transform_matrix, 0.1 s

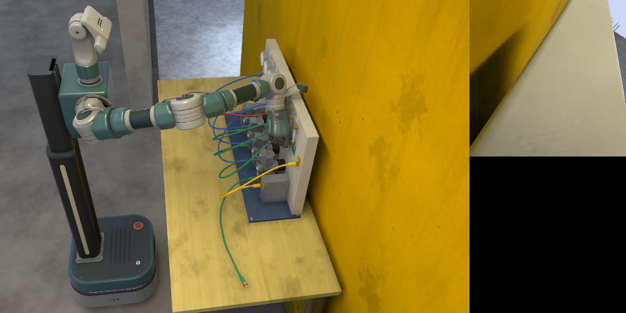R 711 -209 231, 17 13 -98, -5 -99 -14, 0, tips 19 36 106, 18 57 108, 7 45 63, -10 43 56, -22 42 51. Base. Camera 309 -1386 1295, 14 72 -68, 99 -15 5
matrix: 0.984 -0.046 0.172 0.711 -0.070 -0.988 0.135 -0.209 0.163 -0.145 -0.976 0.231; gripper: 0.000; thumb: 0.019 0.036 0.106; index: 0.018 0.057 0.108; middle: 0.007 0.045 0.063; ring: -0.010 0.043 0.056; little: -0.022 0.042 0.051
base: 0.000 0.000 0.000

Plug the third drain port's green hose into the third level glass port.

matrix: 0.984 -0.050 0.171 0.711 -0.074 -0.988 0.134 -0.209 0.162 -0.144 -0.976 0.230; gripper: 0.001; thumb: 0.020 0.047 0.101; index: 0.020 0.046 0.102
